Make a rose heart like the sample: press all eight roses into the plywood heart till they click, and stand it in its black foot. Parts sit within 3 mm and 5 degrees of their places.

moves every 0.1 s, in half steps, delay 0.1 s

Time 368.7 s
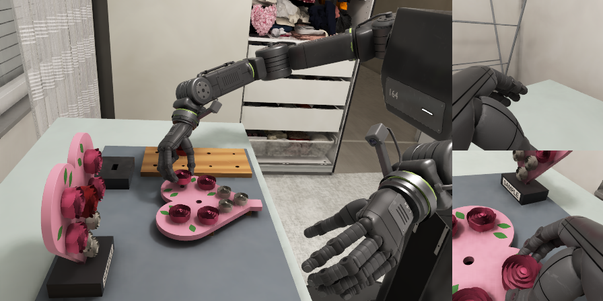C526 R485605421531589466426500433034t512517604i521563605m505564605r492535547l482535543e541557504 L532570326421561502523527593080t513510603i518411604m503410605r489410602l476412586e633598341

hold
R501504502
R501506502
R501510502
R500512500
R502516499
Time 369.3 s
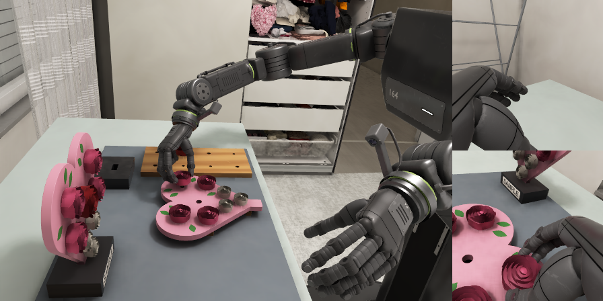C526 R485606421531589466426500433034t512517604i521563605m505564605r492535547l482535543e541558503 L532570326421561502523527593080t513510603i518411604m503410605r489410602l476412586e633598341

R502516499
R503518501
R500520500
R501516502
R501516502
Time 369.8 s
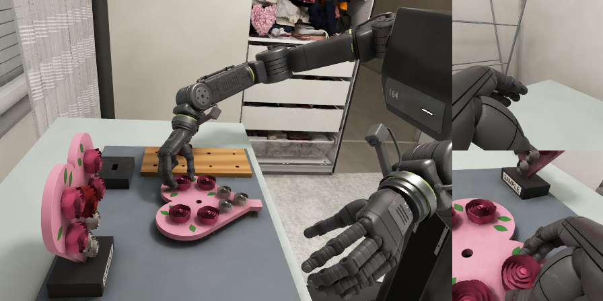C526 R485609421531589466426500433034t513516604i521563605m505563605r492535547l482535543e541559502 L532570326421561502523527593080t513510603i518411604m503410605r489410602l476412586e633598341

R501520502
R501524502
R501528502t502529490i498486497m499486496r499501500
R498502501500500500500
R501502502
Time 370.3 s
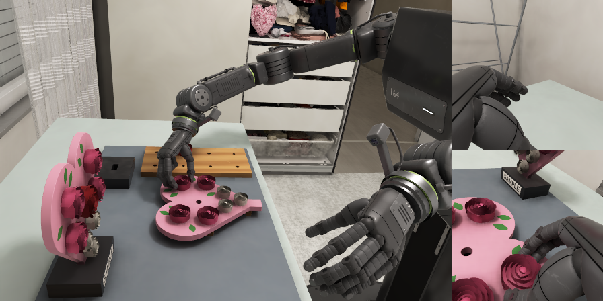C526 R485610421530589466426499433034t514516604i521563605m506563604r492536547l482535543e541560502 L532570326421561502523527593080t513510603i518411604m503410605r489410602l476412586e633598341

hold
hold
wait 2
R503504501t502525493i498488498m500489497
Rt500511498i499495499m500495499
R503502501t500499500i500501500m500501500
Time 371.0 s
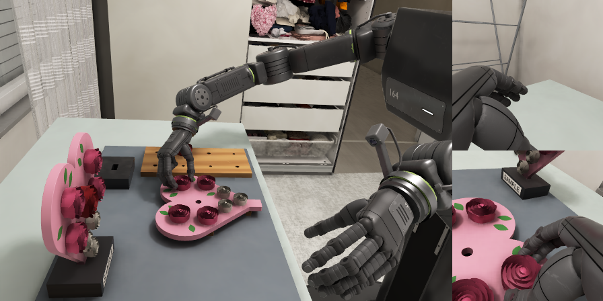C526 R485609421530589466426500433035t514516604i521563605m505563605r491536547l481535542e541560502 L532570326421561502523527593080t513510603i518411604m503410605r489410602l476412586e633598341

R503498501t500499500
R502480503t500498500i500502500m500501500
R502460511499500498500t500498500i500502500m500502500
R497454543494500494500t500496500i500504500m500504500
R494464582490500490500t500491500i500508500m500510500r500500501l500499501
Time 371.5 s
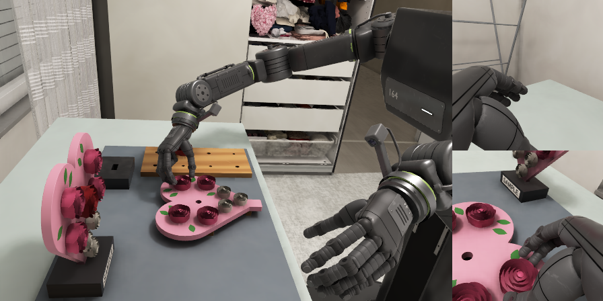C526 R485605422531589465426500433042t513513604i521566605m505567605r491536547l481535542e541558505 L532570326421561502523527593080t513510603i518411604m503410605r489410602l476412586e633598341

R492482615489500488500t500493500i499506500m500507500r500498505l501498504
R490496631490500490500m500503500r500499504l500499503e529500566
R491502637495500496500t499499500r500498506l501499505e529494566
R491504637501500502500e527488563
R493508636509498508500r500499504l501499503e528484560
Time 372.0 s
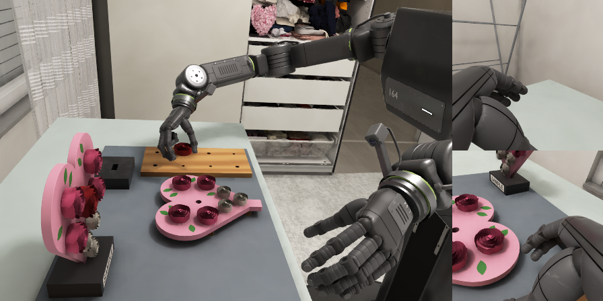C526 R482602447535585461426500433054t513506604i520572605m505572605r491534553l482533548e547558518 L532570326421561502523527593080t513510603i518411604m503410605r489410602l476412586e633598341

R494510630514498513500l500499502e528482557
R494516614517498513500l500500501
R497522592516500512500l500500501
R499518558
R499512531
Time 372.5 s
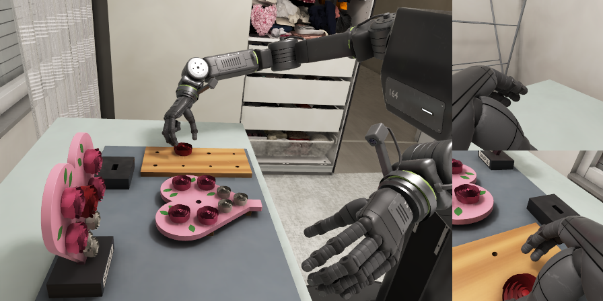C526 R481606470529591469426501433054t512506604i520572605m505572605r491534555l482533550e552556528 L532570326421561502523527593080t513510603i518411604m503410605r489410602l476412586e633598341

R502504511504500502500
R501502502501500502500
hold
hold
R499512498
R498524497498498501500
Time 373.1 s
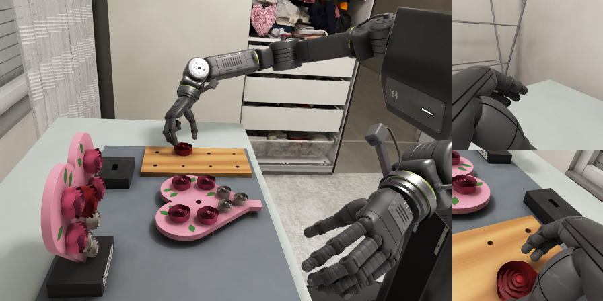C526 R481606471528591470426500433054t512506604i520572605m505572605r491534555l482533550e553556528 L532570326421561502523527593080t513510603i518411604m503410605r489410602l476412586e633598341

R497534495
R498538497
R501530497
hold
hold
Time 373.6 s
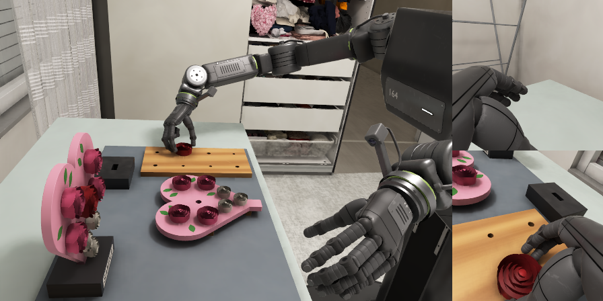C526 R480612470528591470426500432054t512506604i520572605m505572605r491534555l482533550e552559525 L532570326421561502523527593080t513510603i518411604m503410605r489410602l476412586e633598341

hold
hold
Rt500506500i500494500m501495500
Rm501490500
Rm500495500
Rt501500500i500495500
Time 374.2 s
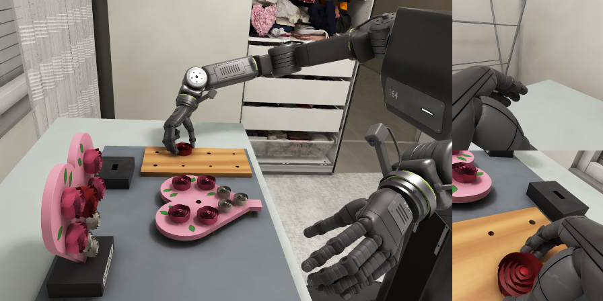C526 R480613470528591470426500432046t512509604i520567605m505567605r491534555l482533550e552559525 L532570326421561502523527593080t513510603i518411604m503410605r489410602l476412586e633598341

Ri499500500
Rt501512499i499495500m500494499r500500499l500500499
Rt501524496i499490499m500489498r500500498l501500498
Rt502532492i499485497m500485496
R501486502m500485496r500500497l501501498
R500462500499500498500t502530492i499484497m500483495l501500498
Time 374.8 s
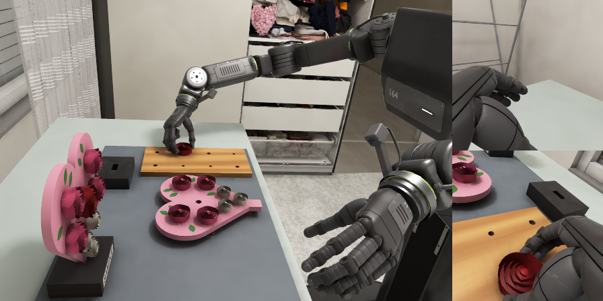C526 R480612470528591470426500432042t513512604i520566605m505567605r491534554l482533548e552559526 L532570326421561502523527593080t513510603i518411604m503410605r489410602l476412586e633598341

R505438485495500496500r500500498
R513424458490500490500r500500498l500500498
R520434426486500487500e484476493
R524456396485500486500r500500498l500500498
R529480377486500487500
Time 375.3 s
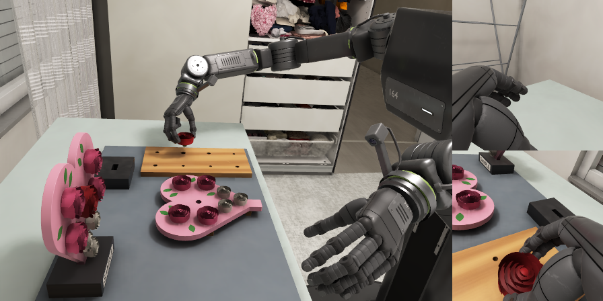C526 R482600463532588465426500432042t513512604i521565605m506566605r492534551l482533545e550555525 L532570326421561502523527593080t513510603i518411604m503410605r489410602l476412586e633598341

R533494368t502531492r500501498l500501498
R533500365
R535500364500500500500e471496450
R537500363505500504500
R537498363509500508500r500501499l500501499
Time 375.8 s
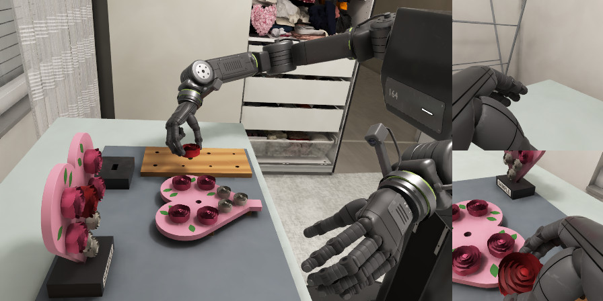C526 R488599436536585461426500432042t512512604i521565605m506566605r492534548l482534543e545556516 L532570326421561502523527593080t513510603i518411604m503410605r489410602l476412586e633598341

R535502364512500514500
R534506367516500516500
R530520391516500516500
R522538425512502514500
R512542461509502511500e492500466
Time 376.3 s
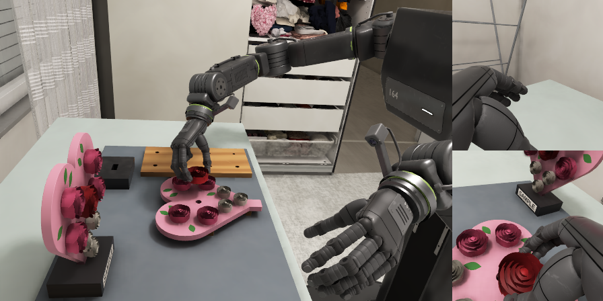C526 R494601410528591470426501432042t512512604i521565605m506566605r492535548l482535543e539555501 L532571326421561502523527593080t513510603i518411604m503410605r489410602l476412586e633598341

hold
R502514496
R503506501
hold
hold
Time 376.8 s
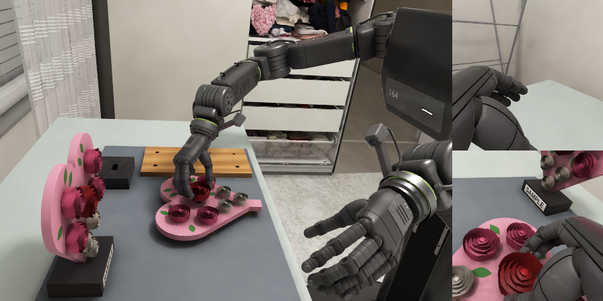C526 R495605407525593473426500433042t512512604i521565605m506566605r492535548l482535543e539555499 L532570326421561502523527593080t513510603i518411604m503410605r489410602l476412586e633598341

hold
R501502502t504531492r500501499
R501504502
R500506500
R502510499
R503514501
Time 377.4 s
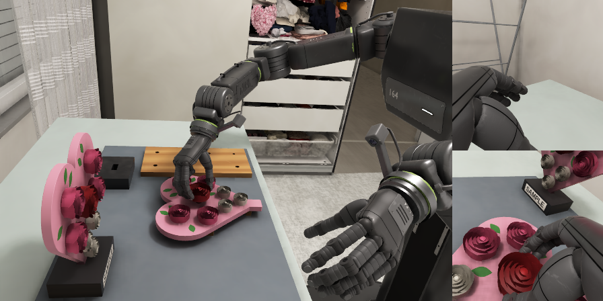C526 R495606407525593473426500433042t513511605i521565605m506566605r492536547l482535542e539556499 L532570326421561502523527593080t513510603i518411604m503410605r489410602l476412586e633598341

R503516501
R501516502
R501516502
R501516502
R501516502
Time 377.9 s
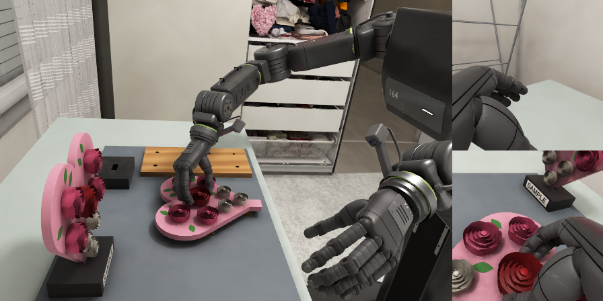C526 R495609407525593472426500433042t514511605i521565605m506566605r492536547l482535542e539557498 L532570326421561502523527593080t513510603i518411604m503410605r489410602l476412586e633598341

R503518501
R503522501
R503526501
R503528501t500531491i497485497m499485496
R500502500
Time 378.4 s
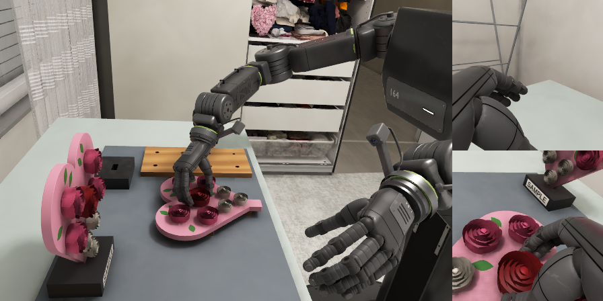C526 R495610407524593472426499433041t515511604i521565605m506565604r492536547l482535542e539558498 L532570326421561502523527593080t513510603i518411604m503410605r489410602l476412586e633598341

hold
hold
R501504502
Rt502532492
hold
R504498502t503539487i498482496m499482494
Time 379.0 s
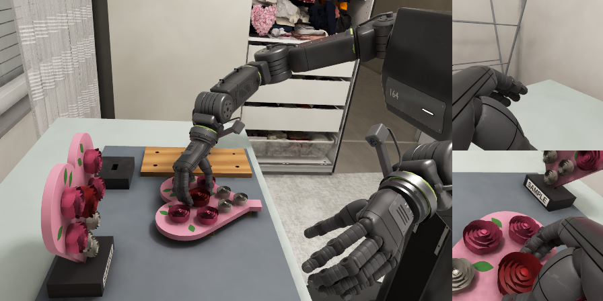C526 R495609406525593472426500433042t514511604i520565605m506565605r492536547l482535542e539558498 L532570326421561502523527593080t513510603i518411604m503410605r489410602l476412586e633598341

R504482502499500503500t503541486i498481496m499481494
R498464504500500507500
R486442508498500517500i498480495m499480494
R472432516497500527500
R456430523499500538500
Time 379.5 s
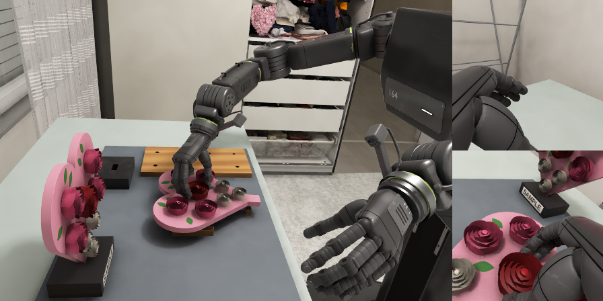C526 R493602407518594472426494433041t513511605i520565605m504565605r492536547l482535542e539554501 L532570326421561502523527593080t513510603i518411604m503410605r489410602l476412586e633598341

R445434529497500543500
R440438532497500548500
R440442532496500549500
R443446533497500550500e504484528
R446450534497500550500
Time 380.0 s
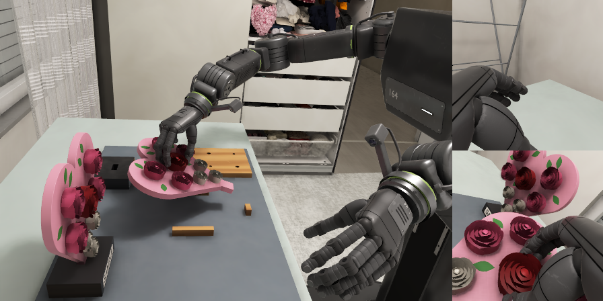C526 R480590413487594470432469433041t513511605i520565605m504565605r492536547l482535542e539551507 L532570326421561502523527593080t513510603i518411604m503410605r489410602l476412586e633598341

R448452534497500550500
R453456534497500550500
R455458535497500550500
R460462535497500550500
R461466536497502550500
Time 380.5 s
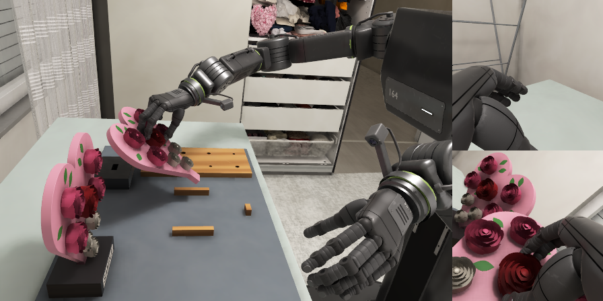C526 R468580420455583468447446434041t514511605i520565605m504565605r492536547l482535542e542554511 L532570326421561502523527593080t513510603i518411604m503410605r489410602l476412586e633598341

R463470535497502550500
R465476536497502550500
R467480535497500550500
R467484535496500553500
R468488537496500553500
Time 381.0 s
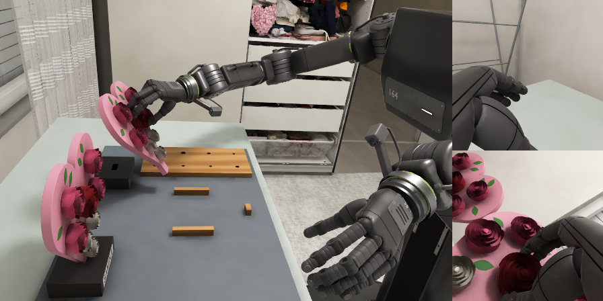C526 R460574427429561466470429436041t514511605i520565605m504565605r492536547l482535542e548566512 L532570326421561502523527593080t513510603i518411604m503410605r489410602l476412586e633598341

R470494536497502550500
R470498536497502550500
R470504536498502549500
R473508534497502548500
R476514530498502540500
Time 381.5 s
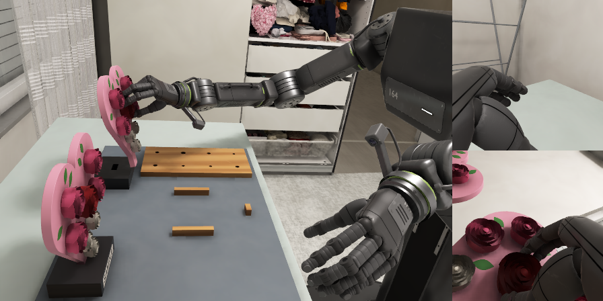C526 R452572434412532465496422437041t515511605i520564605m504565605r492536547l482535542e554580504 L532570326421561502523527593080t513510603i518411604m503410605r489410602l476412586e633598341

R479520524497502532500
R480526518498502520500t501541485
R484524512
R490516506
hold
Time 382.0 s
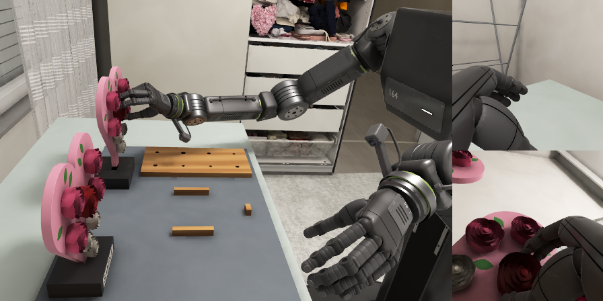C526 R448576437408519466507421439041t515511605i520564605m504565605r492536547l482535542e554582496 L532570326421561502523527593080t513510603i518411604m503410605r489410602l476412586e633598341

hold
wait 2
Rt500541485m501481493
hold
R503498501
hold
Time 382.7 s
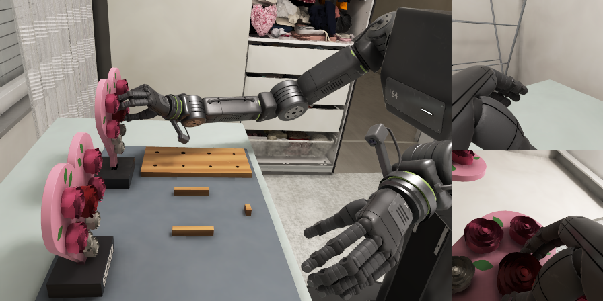C526 R447576437408519466507421439041t513511605i520564605m506565605r492536547l482535542e554582496 L532570326421561502523527593080t513510603i518411604m503410605r489410602l476412586e633598341

hold
hold
hold
R503502501497498499500
R502504499495496496500
R502506499
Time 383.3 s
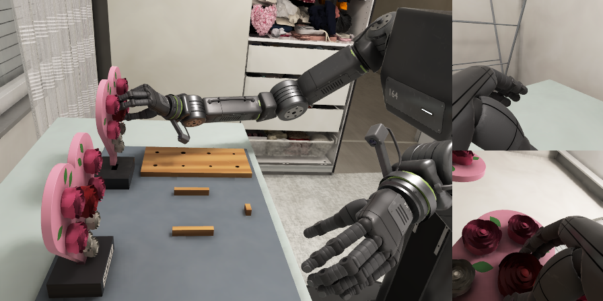C526 R448576437408519465507421440041t512511604i520564605m506565605r492536547l482535542e554582496 L532570326421561502523527593080t513510603i518411604m503410605r489410602l476412586e633598341

R502506499t504541486
R503508501
R503510501
R503514501
R503514501
